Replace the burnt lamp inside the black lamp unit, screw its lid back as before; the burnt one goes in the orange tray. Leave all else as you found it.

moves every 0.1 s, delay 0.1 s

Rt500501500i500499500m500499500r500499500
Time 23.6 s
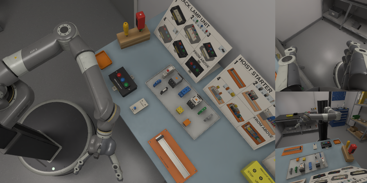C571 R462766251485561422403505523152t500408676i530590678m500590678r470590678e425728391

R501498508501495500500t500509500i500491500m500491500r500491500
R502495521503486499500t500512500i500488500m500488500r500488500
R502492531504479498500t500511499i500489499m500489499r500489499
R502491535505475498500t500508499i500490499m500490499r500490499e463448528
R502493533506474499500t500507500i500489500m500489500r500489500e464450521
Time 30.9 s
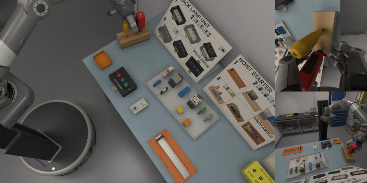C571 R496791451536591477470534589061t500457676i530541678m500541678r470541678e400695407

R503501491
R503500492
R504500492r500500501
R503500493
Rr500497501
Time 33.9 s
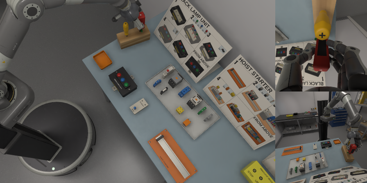C571 R505779450540590515464500593036t500472675i530524676m500531678r470527677e403673390

Rt500526490r500485496
R500499499500500500500
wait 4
R500498499
hold
hold
R500488499
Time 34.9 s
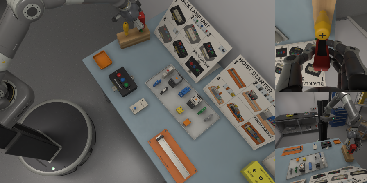C571 R504779450540591515464500593036t500472675i530524677m500531678r470527677e404673389

R500477499
R499470499
R499469500
R499468500
R499468498
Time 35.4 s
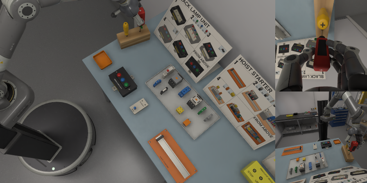C571 R504768449540590515464500593036t500472675i530524677m500531678r470527677e401668387

R496474489500501500500
R493481478500502500500
R490483466500502500500
R486481457500503501500
R482482452500504501500
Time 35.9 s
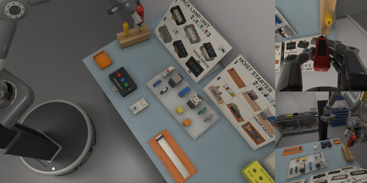C571 R502755440540590515466500594036t500472675i530524677m500531678r470527678e396658380

R479486452500504501500
R475492452499504501500
R472497453499504501500
R470503455499504501500
R469507455499504501500
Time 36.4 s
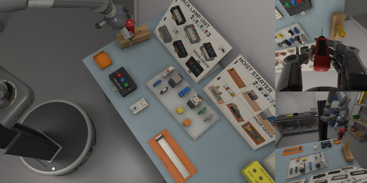C571 R489749414541591512472499596036t500472675i530524677m500531678r470527678e383643364

R470511456499504501500
R472513459499504501500
R477514465500503501500
R482513474500502501500t500525491i500488496m500479494
R490512485499502501500
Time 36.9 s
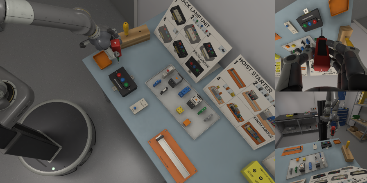C571 R474755391541591509479499598036t500472675i530524677m500531678r470527678e372636351

R496510494
R499509499
R499508499
R499507499
R500506500
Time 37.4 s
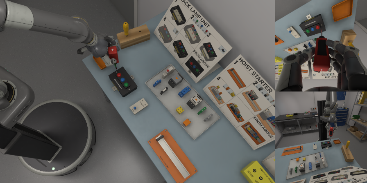C571 R471762387540591508481500598036t500471675i530523676m500530678r470526677e372636352

R500504500
hold
hold
hold
hold
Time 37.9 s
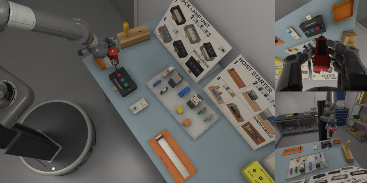C571 R471764386540591508481500598036t500471675i530523676m500530678r470526677e373637353

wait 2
R499503501
R498507501
R498510500
R499509500
R500508500
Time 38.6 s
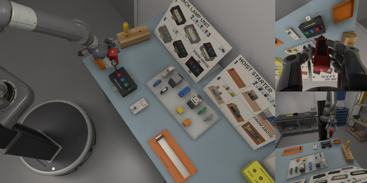C571 R470767387540591508481500598036t500471675i530523676m500530678r470526677e375637354

R500506500
R500504500
R499504500
R499504499
R499505500
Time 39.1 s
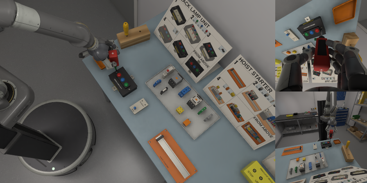C571 R471771387540591508481500598036t500471675i530523676m500530678r470526677e377639356

R500506500
R500507499
R500508499
hold
hold
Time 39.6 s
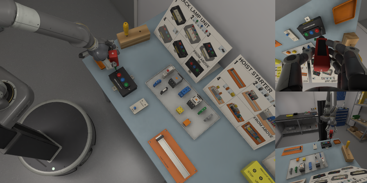C571 R471771387541591508481500598035t500471675i530523676m500530678r470526677e377639356

Rt500527489i500490497m500482495
hold
hold
hold
hold
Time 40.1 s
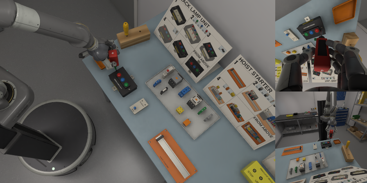C571 R471771387541591508480500598035t500472674i530523676m500531678r470527678e377639356

hold
hold
hold
hold
R500509499
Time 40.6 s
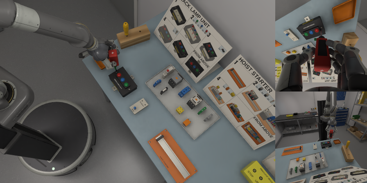C571 R471770387541591509480499598035t500472674i530523676m500531678r470527678e377639356

hold
hold
hold
hold
hold
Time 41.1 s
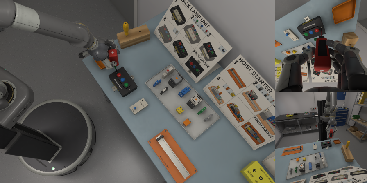C571 R471770387541591509480499598035t500473674i530523676m500531678r470527678e377639355

hold
hold
R500509498
hold
hold
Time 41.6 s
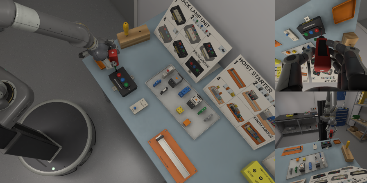C571 R471770387541591509480499598035t500473674i530524676m500531678r470527678e377639355

R500509499
hold
hold
hold
hold
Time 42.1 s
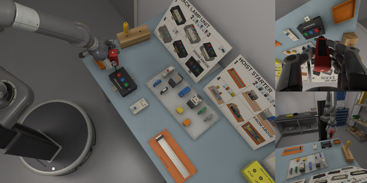C571 R471770387541591509480499598035t500473674i530524676m500531678r470527678e377638355

R500508498
hold
hold
hold
hold
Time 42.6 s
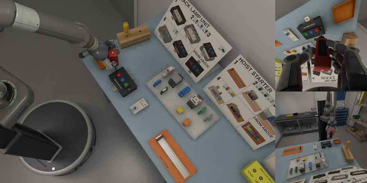C571 R471770387540591509480499598035t500473674i530524676m500531678r470527678e377638355

hold
hold
R499502499
R499495499
R500487499
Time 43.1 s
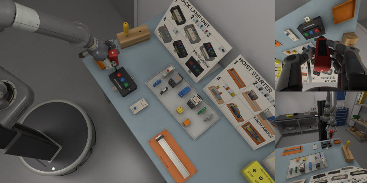C571 R470770387540591508481500598035t500473674i530524677m500531679r470527678e376638355

R501480499
R502478497
R505480494
R510487486
R516495477
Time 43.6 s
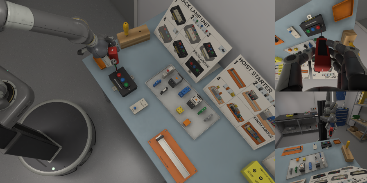C571 R472761385540591508481500598035t500473674i530523677m500531679r470527678e372636351

R522499470
R525500466
R523500466e515504495
R522499469501500500500e514504495
R518500475
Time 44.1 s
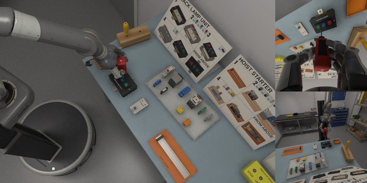C571 R483760369540591508481500598035t500473674i530523677m500531679r470527678e378637347

R513502481500500500500
R507504489
R502505496
R500506499
R500506499
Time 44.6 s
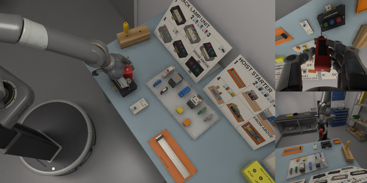C571 R489762361539592509480499598035t500473674i530523677m500531679r470527678e384639345

R500503500
hold
R499499500
hold
hold
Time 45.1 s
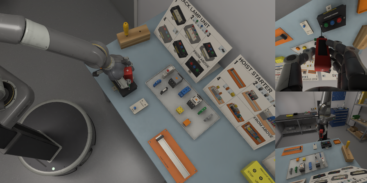C571 R489764361539592508481499598035t500473674i530523677m500531679r470527678e385639346

hold
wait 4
R500500501
hold
hold
hold
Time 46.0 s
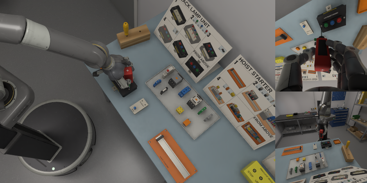C571 R490764361539592508481499598035t500473674i530523677m500531679r470527678e385640346

R498502500
R498506501
R498509501
R499510500
R499509500
R499506500
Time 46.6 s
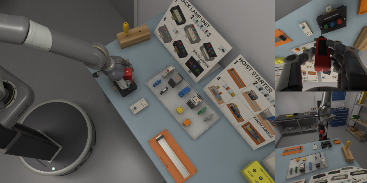C571 R489768361539592508481499598035t500473674i530523677m500531679r470527678e387640346

R499504500
R500504500
R500504500
R499505500
R499507500
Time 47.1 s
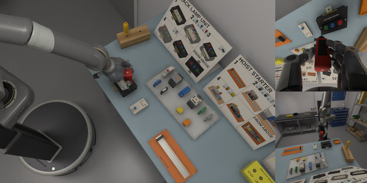C571 R489771361540591509480499598035t500473674i530523677m500531679r470527678e389641347

R500508499
hold
hold
hold
hold
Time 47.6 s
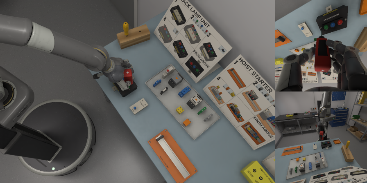C571 R489771361540591509481499598035t500473674i530523676m500531679r470527678e389641346

hold
hold
hold
hold
hold
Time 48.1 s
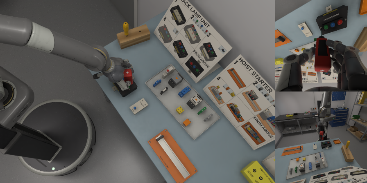C571 R489770361540591509481499598035t500473674i530523676m500531679r470527678e389641346

hold
hold
hold
hold
hold
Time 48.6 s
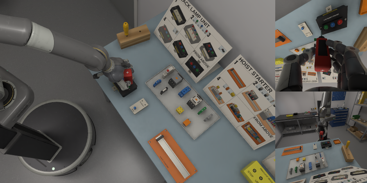C571 R489770361540591509481499598035t500473674i530523676m500531679r470527678e389641346

hold
hold
hold
hold
hold
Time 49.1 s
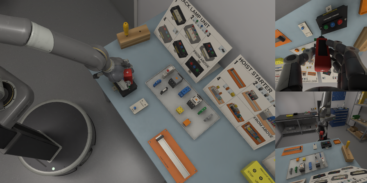C571 R489770361540591509481499598035t500473674i530523676m500531679r470527678e389641346

hold
hold
hold
hold
R499510501
